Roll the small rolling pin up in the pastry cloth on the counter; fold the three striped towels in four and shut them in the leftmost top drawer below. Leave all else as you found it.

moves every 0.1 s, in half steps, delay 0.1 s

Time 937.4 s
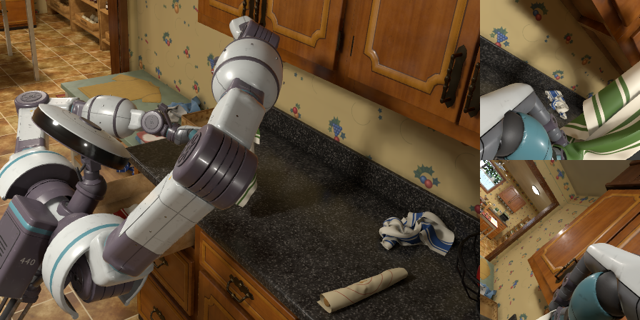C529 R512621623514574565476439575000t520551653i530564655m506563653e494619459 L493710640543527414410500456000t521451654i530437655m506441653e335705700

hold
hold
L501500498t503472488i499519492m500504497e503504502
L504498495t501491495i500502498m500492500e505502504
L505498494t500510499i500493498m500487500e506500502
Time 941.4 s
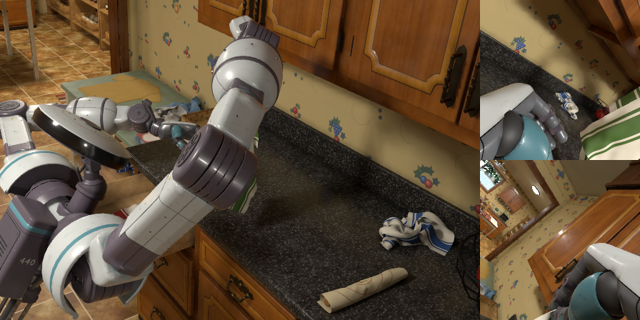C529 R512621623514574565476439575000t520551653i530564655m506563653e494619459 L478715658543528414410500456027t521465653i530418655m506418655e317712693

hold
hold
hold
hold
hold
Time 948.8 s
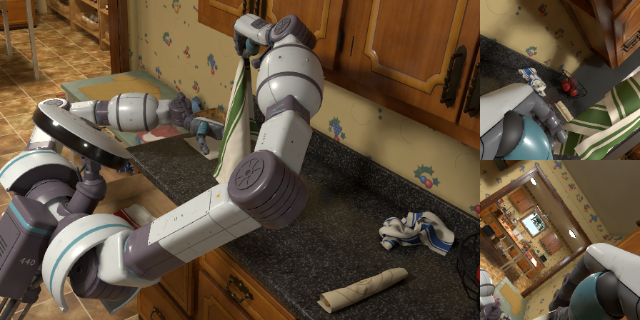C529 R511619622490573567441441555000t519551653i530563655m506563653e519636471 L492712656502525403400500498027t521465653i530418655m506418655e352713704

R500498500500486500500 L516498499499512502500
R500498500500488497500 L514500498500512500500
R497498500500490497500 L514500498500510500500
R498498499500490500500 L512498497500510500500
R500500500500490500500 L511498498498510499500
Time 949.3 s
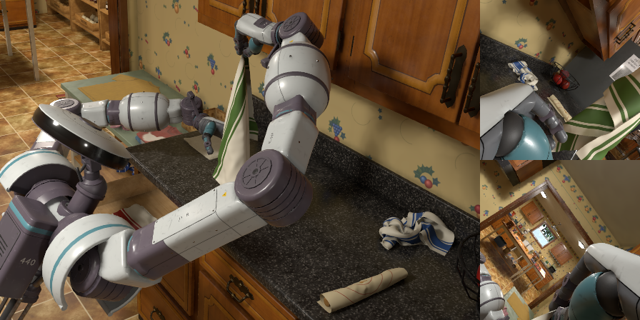C529 R510618622484573566434442548000t519551653i530563655m506563653e522637475 L496712655492525403400500508027t521465653i530418655m506418655e361713705

R503500500501490498500 L511498498498508499500e529510501
R500498500500492497500 L510500500500506500500e524510501
L506498499500504500500
hold
L498500499
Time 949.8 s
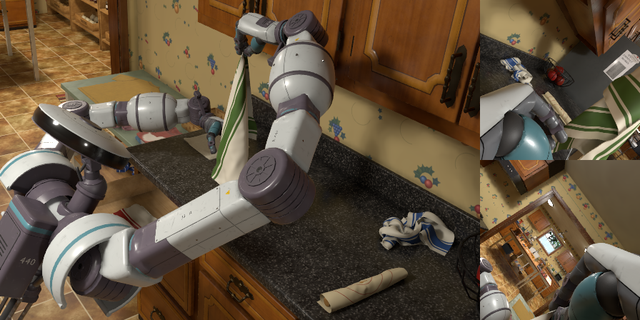C529 R510618622480574565430443544000t519551653i530563655m506563653e524638478 L498711655486524404401500515027t521465653i530418655m506418655e367715705

R500500500
hold
hold
hold
hold
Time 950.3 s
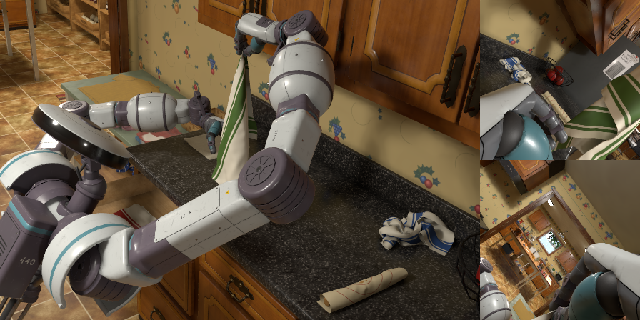C529 R510618622480574565430443544000t519551653i530563655m506563653e524638478 L498711655486524404401500515027t521465653i530418655m506418655e368715705

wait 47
L505500494500506500500
L511498486499510502500
L517498480499512502500e540508500
L517498477499514502500e546512499
L515498476498516499500e551512498
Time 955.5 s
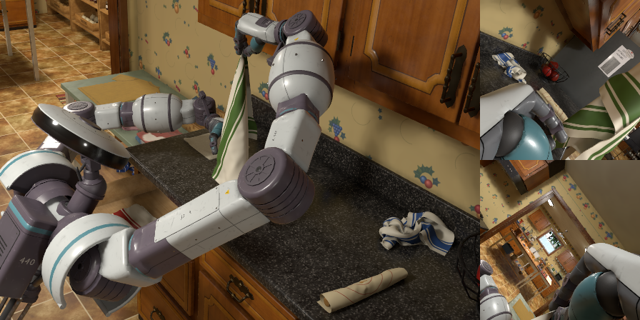C529 R510618622480574565430443544000t519551653i530563655m506563653e524638478 L500711652479524405402499521027t521465653i530418655m506418655e372715705

L513498475498518499500e552510496
L512498474497518500500e548510496
L511498471499516502500e544508495
L508500469500514500500
L501500466500512500500
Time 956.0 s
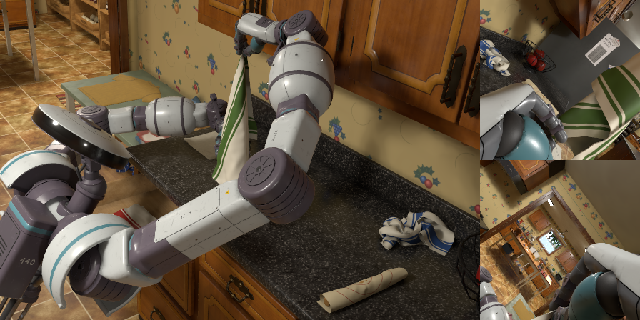C529 R510618622480574565430443544000t519551653i530563655m506563653e524638478 L502710645465523409407500536027t521465653i530418655m506418655e384718704

L492502467500512500500
L490500470500510500500
L489500472500506500500
L488500476
L487500478
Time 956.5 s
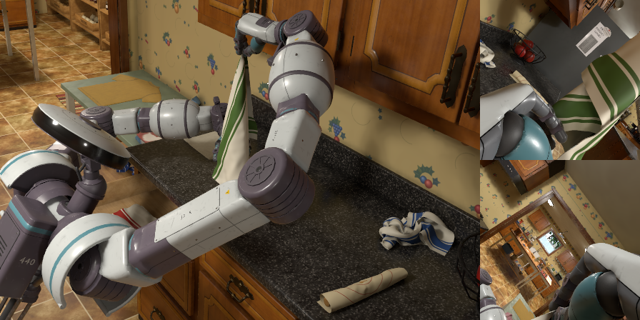C529 R510618622480574565430443544000t519551653i530563655m506563653e524638478 L500711638458523412410500543027t521465653i530418655m506418655e388718704

L485500479
L486500482
L485502486e489508502
hold
L497502498
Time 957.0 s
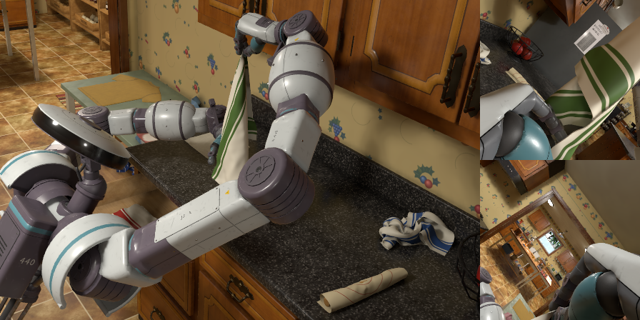C529 R510618622480574565430443544000t519551653i530563655m506563653e524638478 L496711633458523412410500543027t521465653i530418655m506418655e385718704

hold
hold
hold
hold
hold
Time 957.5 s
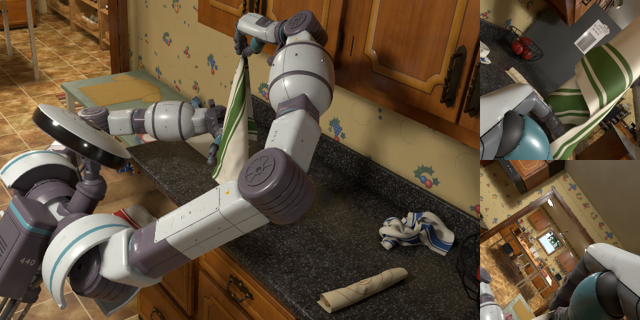C529 R510618622480574565430443544000t519551653i530563655m506563653e524638478 L496711633458523412410500543027t521465653i530418655m506418655e385719704

hold
hold
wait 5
Lt500496500i500504500m500504500
Lt500495500i500505500m500505500
Li500505500m500505500
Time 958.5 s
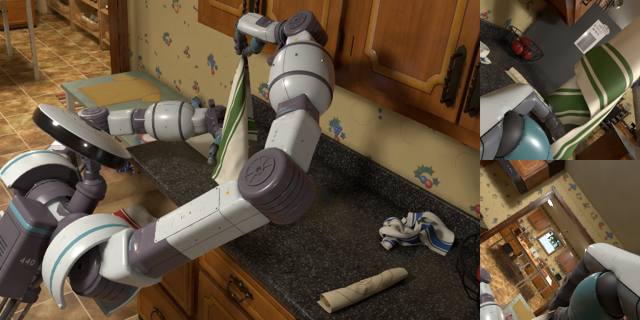C529 R510618622480574565430443544000t519551653i530563655m506563653e524638478 L496711633458523412410500543023t521464653i530420655m506420655e385719704

Lt500496500i500506500m500505500
Lt500496500i500505500m500505500
Lt500496500i500506500m500505500
Lt500496500i500506500m500505500
Lt500496500i500506500m500505500
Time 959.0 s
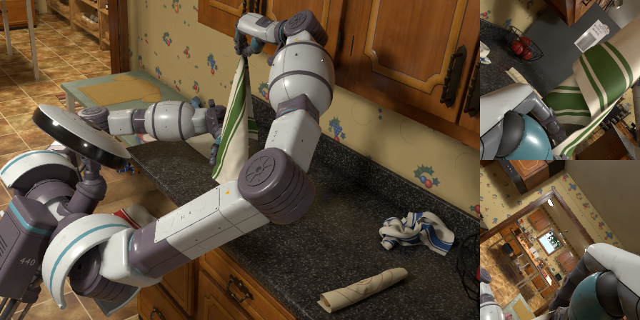C529 R510618622480574565430443544000t519551653i530563655m506563653e524638478 L496711633458523412410500543009t522457653i530429655m506428655e385719704

Lt500496500i500506500m500505500
Lt500496500i500506500m500505500
Lt500495500i500507499m500506500
Lt500495500m500506500
Lt500493499
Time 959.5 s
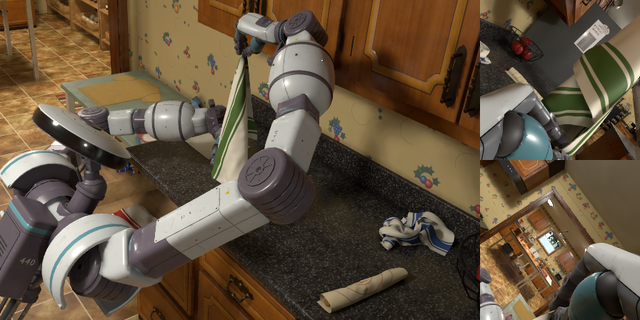C529 R510618622480574565430443544000t519551653i530563655m506563653e524638478 L496711633458523412410500543000t522454654i530435656m506436655e385719704

Lt501489496i499510496m500503498
Lt502476491i498517493m501507496
Lt504465485i498525489m501510494
Lt504464484i498526488m501510494
hold
hold
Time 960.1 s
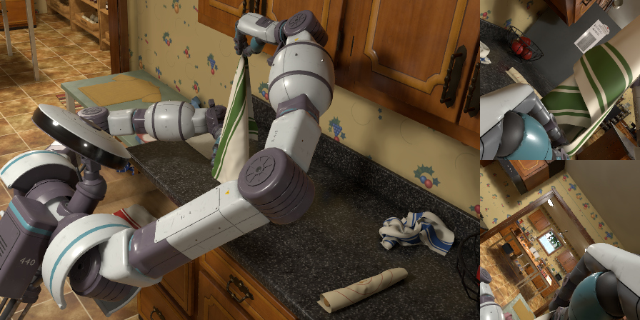C529 R510618622480574565430443544000t519551653i530563655m506563653e524638478 L496711633458523412410500543000t521452654i530435656m506440654e385719704

Li498526488
hold
R498504499 L496500505501500498500
R500510497500506503500 L488500513507496498500
R499516494499510504500 L481500523511492496500
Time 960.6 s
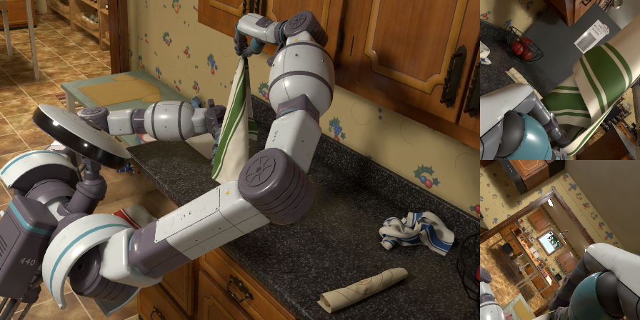C529 R510618622480574565430443544000t519551653i530563655m506563653e524638478 L496711633458523412410500543000t519451653i531437655m506439654e384719704

R496516492499512504500 L475500527514490495500
R496518492500514503500 L474502528514490495500
R499520494500514503500e497508468 L476502529514490495500
R502524494499514504500 L476500529515490494500
R500524493499516504500 L475500531515488494500
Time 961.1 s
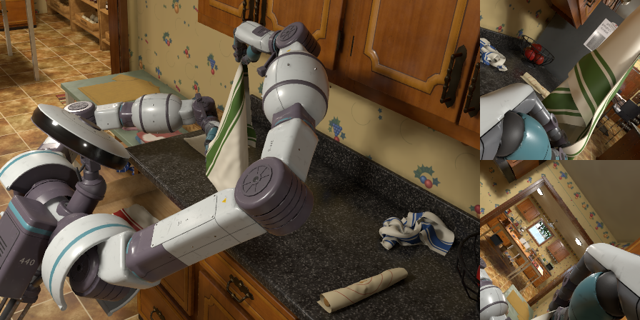C529 R510624620485573566438441552000t519551653i530563655m506563653e523640471 L490712640468535412406500534000t518449653i531437655m506437655e373715705

R499524492499516504500 L472498531515488494500
R497522490499518504500 L469496532516488492500t507468486
R497526490499518504500 L471496533518486493500
R498528493499518504500 L471498533518486493500e442490494
R500528493499518504500 L471498533519486491500e443492493
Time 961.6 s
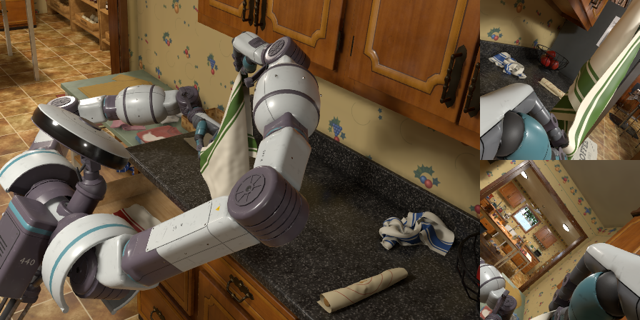C529 R510630618492573568450439561000t519551653i530563655m506563653e519639462 L484712649481549415403502523000t518449653i531437655m506437655e360711705

R499528492499520504500 L469496535519486491500e442494492
R499530492499522504500 L468494533520484493500
R497530490499522504500 L468492533520484493500
R497528490499520504500 L468490533520484493500
R499530492498520506500 L468490533520484493500
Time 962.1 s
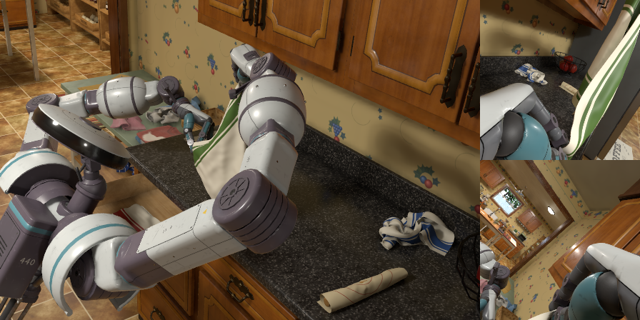C529 R510638617501574568464437569000t519551653i530563655m506563653e513637453 L476711658496564423401506510000t518449653i531437655m506437654e344709702

R499532494498522506500 L469488532522484491500
R498534493498524506500 L469486532522484491500
R496534492499524504500 L469484529522484491500
R497532490499522504500 L471482526522484491500
R499532492499522504500 L475482524522484491500
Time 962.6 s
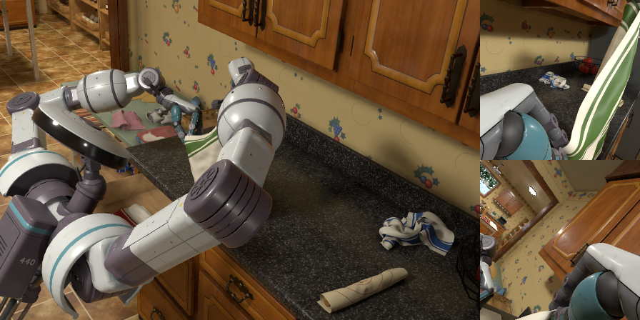C529 R510647615510574566482436575000t519551653i530563655m506563653e500629447 L469709666512576437401513497000t518449653i531437655m506437654e330707698

R499534492498522506500 L476482522522484491500
R498534493498524506500 L476480522522482491500
R498532493498524506500 L476476519522482491500
R496532492496522505500 L476474519522482491500
R498532493496522505500 L480472517522484491500
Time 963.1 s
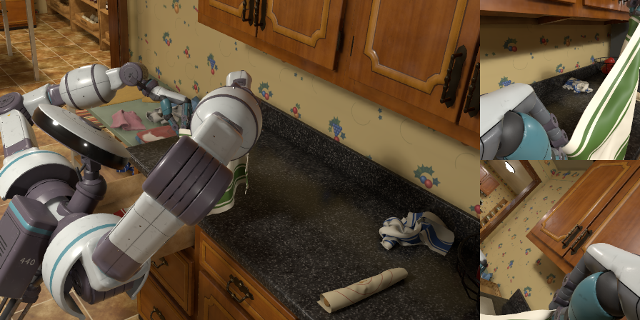C529 R510655612518576563501436577000t520551653i530563655m506563653e484619447 L463704673527585455404523486000t518449653i531437655m506437654e319706694

R499528494499520504500 L485476514519486491500
R500520497500516503500e459476512 L490482510515490494500
R501516496499512502500e481490506 L494488505510492497500
R502516497499510502500e490496503 L495488504508494496500
R502514497499508502500e493498502 L495488504508494496500
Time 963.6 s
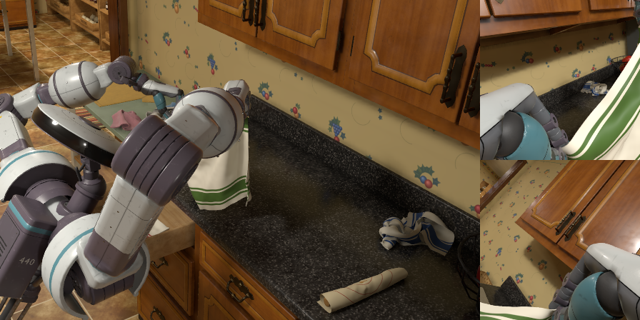C529 R510661611523577560513437576000t520551653i530563655m506563653e471612449 L461699676535588469407530480000t518448653i531437655m506437654e313707691

R498516496498510503500e495496504 L492486504511492496500
R496522495499516504500e495496504 L489480504515488494500
R498530493498520506500e498496506 L488476506518484493500
R500530493498520506500e500496507 L488474506519484491500
R499528494499520504500e501496508 L491474506519486491500
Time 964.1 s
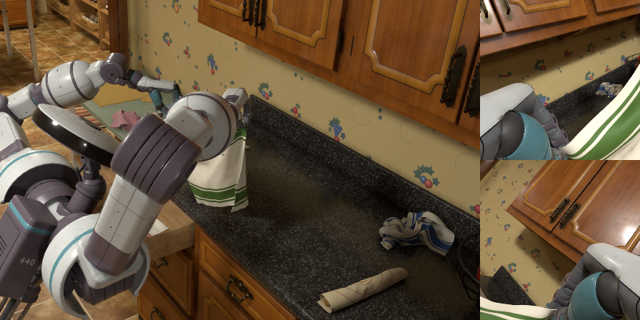C529 R510667609528579555526438575000t520551653i530564655m506563653e471611450 L458694678543589484411538474000t518448653i531437655m506437654e310707689

R499528494499518504500e506498509 L492474504518486493500
R499526494499518504500e507498510 L492476504516486495500
R501524496499516504500e506498512 L492476501518486493500
R501526496499516504500e506498515 L493476502516488492500
R498522496499516504500e508498513 L494476501515488494500
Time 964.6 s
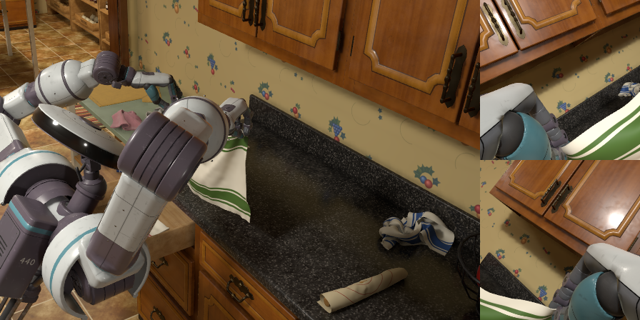C529 R511673607533580551538440570000t520551653i530564655m506563653e473611452 L457688680549587501417547471000t518448653i531437655m506437654e308707688

R498520496499516504500e509496514 L494478501514488495500
R499522494498514503500e512498514 L496480499514490495500
R501520496498514503500e512498514 L497480498514490495500
R501518496499512504500e510500513 L498482499512490494500
R500514497500510503500e507498510 L498486499510492497500
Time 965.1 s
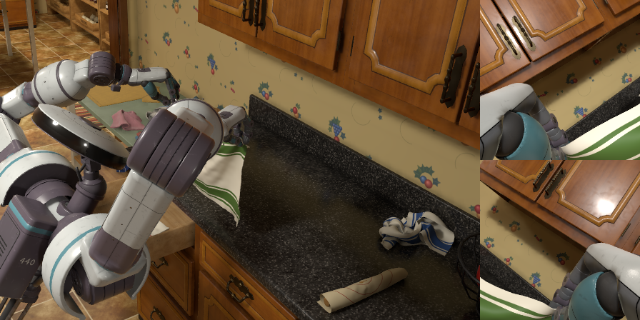C529 R511679606536582545549442565000t520551653i530564655m506563653e476611455 L456683681552584517422555469000t518448653i531437655m506437654e308706688

Re505498506
hold
L500500500
hold
hold
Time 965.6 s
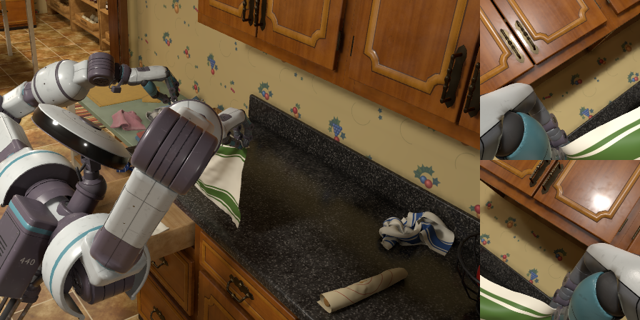C529 R511681606537582544553443563000t520551653i530564655m506563653e477611457 L455681681553582522424557469000t518448653i531437655m506437654e308706688

hold
hold
hold
hold
hold
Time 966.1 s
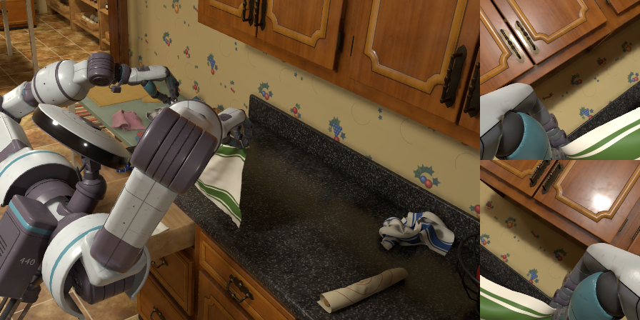C529 R511681606537582544553443563000t520551653i530564655m506563653e477611457 L455681681553582522424557469000t518448653i531437655m506437654e308706688

hold
hold
hold
hold
hold
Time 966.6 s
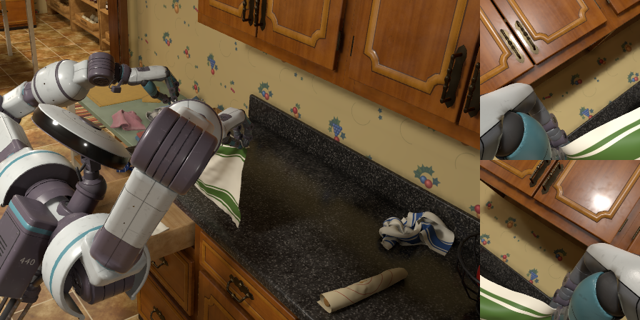C529 R511681606537582544553443563000t520551653i530564655m506563653e477611457 L455681681553582522424557469000t518448653i531437655m506437654e308706688

hold
hold
hold
hold
hold
hold
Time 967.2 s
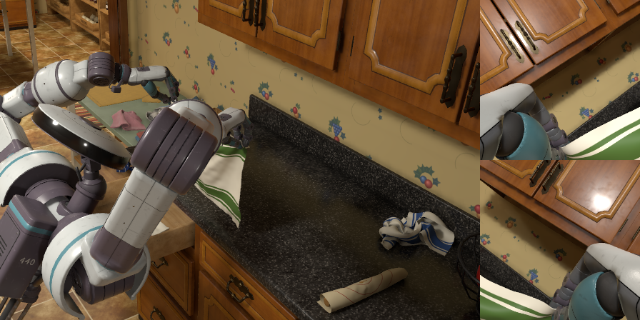C529 R511681606537582544553443563000t520551653i530564655m506563653e477611457 L455681681553582522424557469000t518448653i531437655m506437654e308706688

hold
R503510500499500502500e514506501 L500510503
R507520500e530514503 L501520506499500502500
R509526502496500502500e541518505 L504526508
R512526504e542518507 L507526508499500502500
R512526504498500503500e543518509 L508526509499500504500
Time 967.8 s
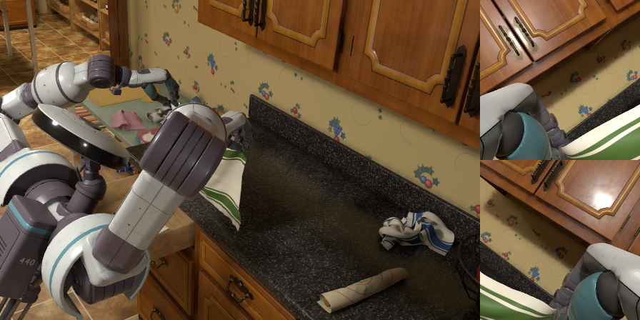C529 R511684606536583543553444564000t520552653i530564655m506563653e482613457 L456684682552583521424556468000t518448653i531437655m506437654e307707687

R512526507498500503500e544520511 L510526510
R516526509e553526512 L514526511
R518528513499500502500e564534515 L518528513499500502500
R523526517499500502500e568538516 L521526515
R527526517e567542517 L524526518499500502500
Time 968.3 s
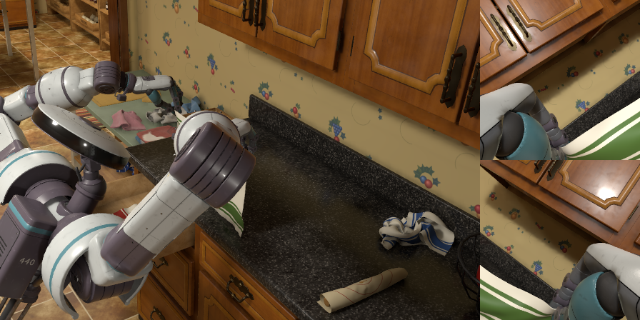C529 R514690607535584541554446565000t520552653i530564655m506563653e495619460 L458690684550584521422555468000t518448653i531437655m506437654e308707688

R529524519497500500500e564544518 L526524519499500502500
R527520520499500502500e561544518 L527520520499500502500
R529516521498500503500e556542519 L529518521500500503500
R532516524e556544519 L532516524499500504500
R534516525499500502500e552544521 L534516525
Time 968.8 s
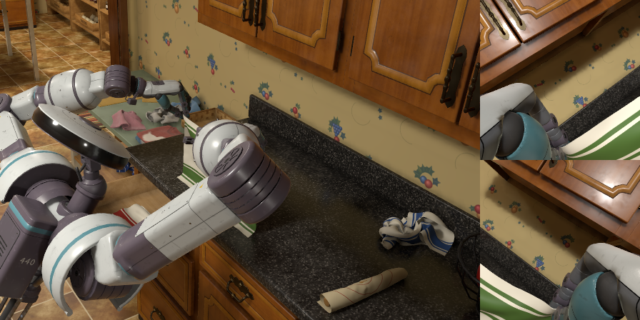C529 R521696612534585540555448565000t520552653i530564655m506563653e511630465 L465696689549585520421553468000t518448653i531437655m506437654e313706690

R534518525499500502500e538530523 L534516525499500502500
R535518523499500502500e523516522 L532518524499498502500
R531518523499500502500e518510523 L531518523e529502514
R531520523499500502500 L531522523500500503500
R531524523499500502500 L532524524
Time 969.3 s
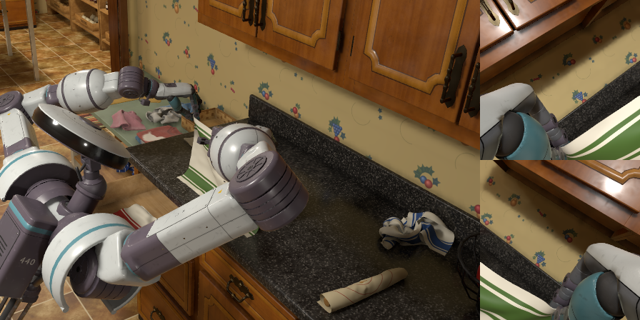C529 R530701618532587538556450567000t520552653i530564655m506563653e520636470 L473700695546587519420550467000t518448653i531437655m506437654e320705694

R532526524499500502500e528526523 L532526521
R531526523499500502500e537540520 L529526521499500502500
R530526520e533538519 L527526520
R527526520499500502500e523524519 L527526520499500502500
R526526519 L526528519
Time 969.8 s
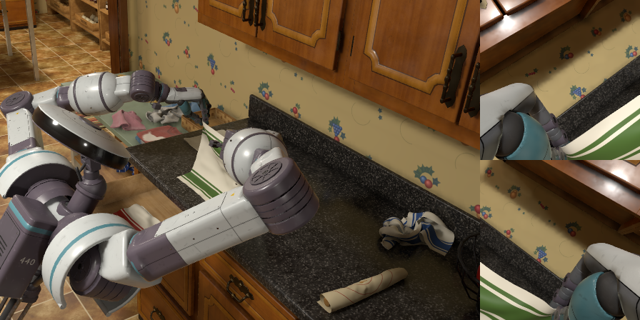C529 R538708624531588536556452567000t520552653i530564655m506563653e527643476 L482707701545588518419548467000t518448652i531437655m506437654e326706697

R523526519 L524526518
R523526517497500500500 L523526517500498503500
R524526515e523526517 L521526515
R522526514499500502500e530542513 L521526515
R520528513e526538512 L521526515499500502500
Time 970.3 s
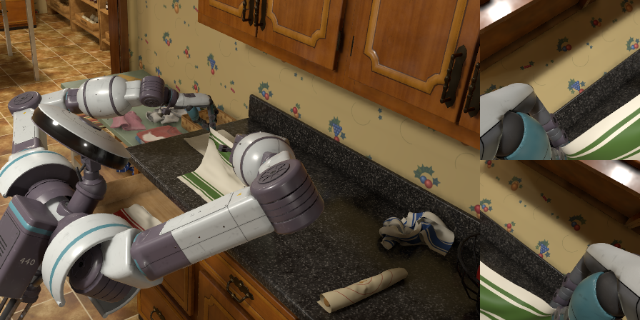C529 R544714629530589535556454569000t520552653i530564655m506563653e531647481 L488714706543589518418546466000t518448652i531437655m506437654e332706699

R518526513499500502500e516524515 L519526511
R515524514 L516524512
R514522511 L513524512500500500500
R514522511499500502500 L513524510500500503500e512494504
R514522508 L512522507e508492503
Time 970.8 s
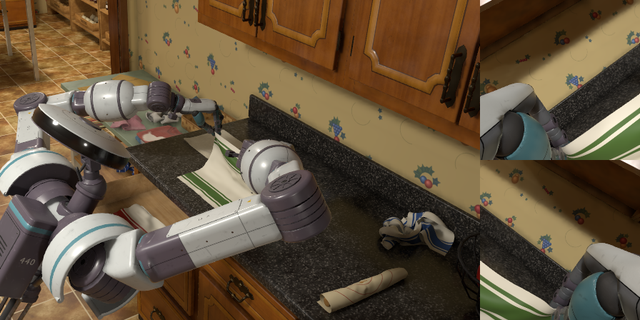C529 R549721632529589534557455569000t520552653i530564655m506563653e536653485 L492721709542589517418545466000t518448652i531437655m506437654e335707700

R511520508 L512516507
R506512505 L505512506
L502504504
hold
R498500499
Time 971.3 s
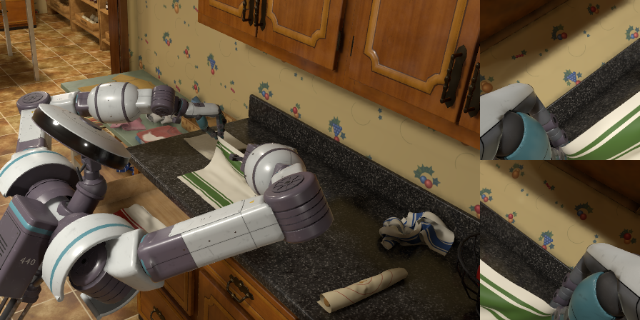C529 R551725634528590533557456569000t520552653i530564655m506563653e537655487 L495725711541590517417544466000t518448652i531437655m506437654e337707700

hold
L500500500499500502500
hold
hold
hold
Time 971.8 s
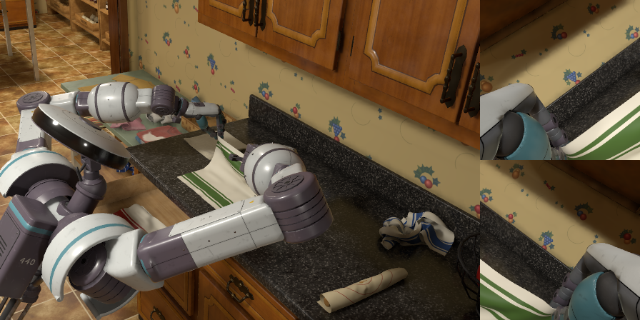C529 R551725634528590534557456569000t520552653i530564655m506563653e537655487 L495725711540590517417544466000t518448652i531437655m506437654e337706700

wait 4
R512506507 L507506508500498500500
R523514512500498500500 L515514514
R528520516500496500500 L518520516500496500500
R526520515500496500500 L515520516500496500500
R519516511500496500500 L509518512500494500500
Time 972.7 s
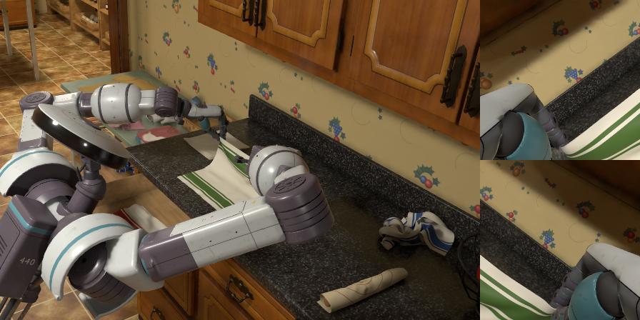C529 R554727636528590534556456570000t520552653i530564655m506563653e538657488 L497727713540590517417544464000t518448652i531437655m506437654e339707701

R511516506500496500500 L504516508
R503512500500496500500 L498514499501496498500
R495512494 L492512494
R481512486 L481510486e481492496
R468510479 L470510480
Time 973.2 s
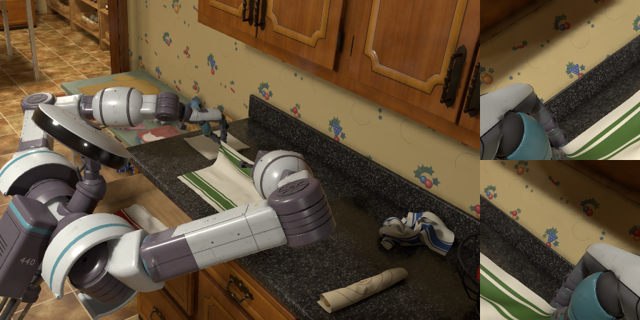C529 R556732637526590534554457572000t520552653i530564655m506563653e540659489 L497732714540590519419544462000t518448652i531437655m506437654e340708701

R463510473 L463508473
R461508471 L460510470
R463514473500500500500 L463512473
R465516477 L466516475
R469520477500500500500 L469520477500500500500
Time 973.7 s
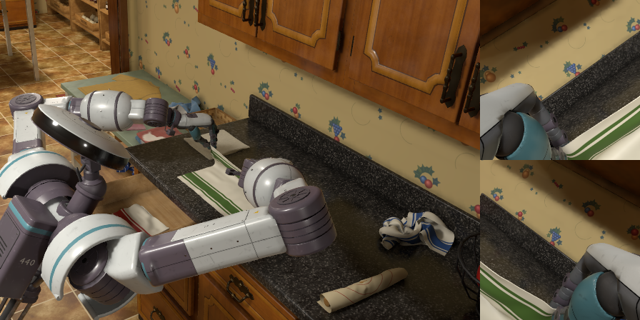C529 R547734630527590535554456572000t520552653i530564655m506563653e540661484 L488734707540589519419545462000t518448652i531437655m506437654e331707699

R471522479501500498500 L469522477
R469524477 L469522477
R469524477 L469522477500500500500
R471522479500500500500 L470522480
R473524480 L471524481501500498500
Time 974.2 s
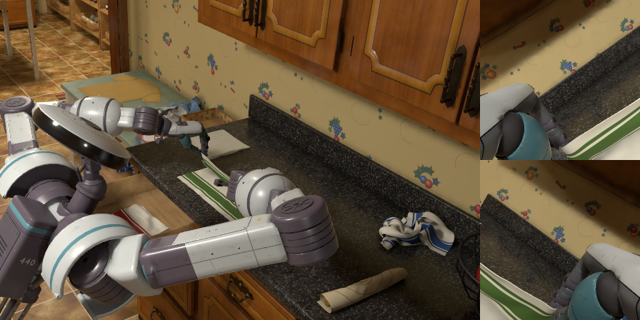C529 R539740624527589536554455571000t520552653i530564655m506563653e541665481 L480740702541589520419545462000t518448652i531437655m506437654e323710695

R474524481501500498500 L474526481
R476526482 L476526482
R477526483501500498500 L477524483498500499500
R478526486 L477524483
R481526486 L479526485
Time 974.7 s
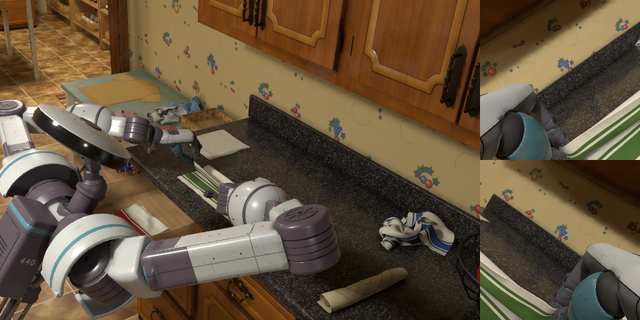C529 R533745620528588537553453571000t520552653i530564655m506563653e542669479 L474745697542589520420546462000t518448652i531437655m506437654e315712692

R482526487 L482524487500500500500
R484524488501500498500 L484524488501500498500
R486522489504500498500 L484522488502500497500
R484522488505500496500 L484520491504500495500
R487518488505500496500 L486516489503500492500
